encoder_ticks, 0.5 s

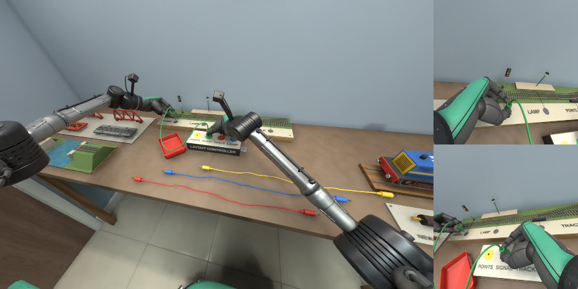R joints 60 3 -52 84 23 -58 88, 609 179 69, 7 77 -64, 98 -16 -9, 1, tips 11 35 124, 16 56 126, 6 44 64, -10 43 57, -22 42 52. L joints 94 56 -90 49 140 -48 0, 695 382 73, 8 -75 -66, -98 -19 10, 2, tips 11 -34 124, 16 -58 126, 7 -45 65, -10 -42 58, -22 -41 52. Torso joints 170. Base. Head 15 31. Camera 183 23 417, 70 22 -68, 25 -97 -6
2733,2083,1457,3008,2308,1389,3044,1,11,35,124,16,56,126,6,44,64,-10,43,57,-22,42,52,3112,2688,1026,2605,3646,1500,2045,2,11,-34,124,16,-58,126,7,-45,65,-10,-42,58,-22,-41,52,170,0,0,2048,2216,2399

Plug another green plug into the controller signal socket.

2716,2082,1450,2996,2296,1409,3043,0,20,81,97,27,12,95,7,45,63,-10,43,56,-22,42,52,3112,2683,1027,2597,3647,1497,2042,0,15,-42,122,17,-51,124,7,-45,65,-10,-42,57,-22,-41,52,170,0,0,2048,2215,2399
